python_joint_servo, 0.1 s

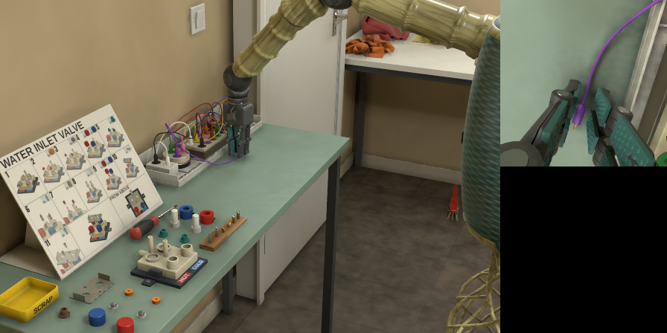R joints 112 -8 -20 72 31 -46 76, 907 -283 29, 0 0 -100, 99 -14 0, 20. Torso joints 687. Base. Camera -23 1583 906, 39 -82 -41, -90 -43 0
arm.servo_j([1.950, -0.145, -0.348, 1.253, 0.536, -0.801, 1.320])
arm.gripper.move(0.020)
torso.move(0.687)
base.move(0.000, 0.000, 0.000)

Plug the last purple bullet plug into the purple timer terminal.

arm.servo_j([1.934, -0.142, -0.345, 1.246, 0.535, -0.790, 1.313])
